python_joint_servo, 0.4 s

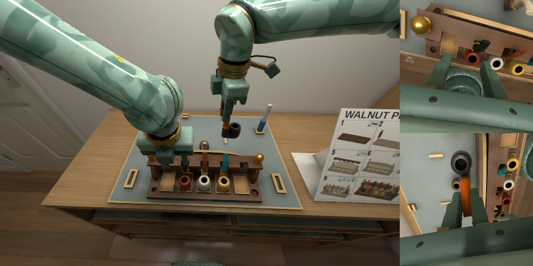R joints 130 17 -113 92 -89 92 -61, 496 -59 237, 0 0 -100, -99 -16 0, 14. L joints 144 17 -128 128 121 -59 111, 385 78 168, 14 0 -99, 2 -100 1, 47. Torso joints 272. Base. Camera 173 2 506, 68 2 -73, 3 -100 0
right.servo_j([2.275, 0.296, -1.970, 1.602, -1.550, 1.614, -1.060])
right.gripper.move(0.014)
left.servo_j([2.507, 0.290, -2.233, 2.229, 2.120, -1.030, 1.938])
left.gripper.move(0.047)
torso.move(0.272)
base.move(0.000, 0.000, 0.000)

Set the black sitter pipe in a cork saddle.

right.servo_j([2.357, 0.222, -1.943, 1.556, -1.477, 1.670, -0.846])
right.gripper.move(0.000)
left.servo_j([2.412, 0.589, -2.238, 2.100, 2.213, -1.275, 1.652])
